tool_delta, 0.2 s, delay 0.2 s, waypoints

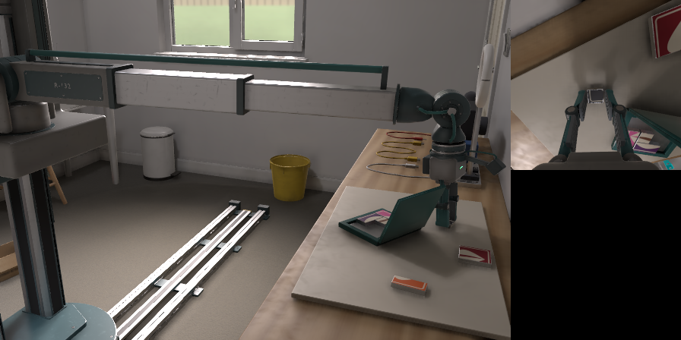R 401 410 905, 8 99 -7, -66 0 -75, 30. Base. Camera 440, 0 32 95, 100 0 0

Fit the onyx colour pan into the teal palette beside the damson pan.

R499501486500500499491 B500501500
